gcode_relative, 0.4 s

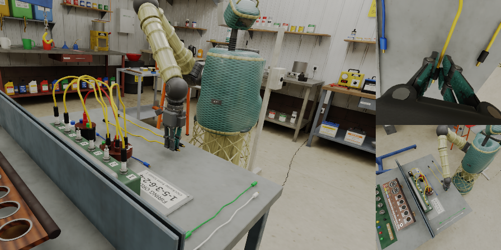R 681 -24 52, 1 0 -100, -96 27 -1, 12. Base. Camera 1486 366 467, -87 -36 -34, -41 91 11

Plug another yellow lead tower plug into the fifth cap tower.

G91 G1 X8.3 Y-3.8 Z27.8 A-6.1 B5.6 C7.9 S0.0
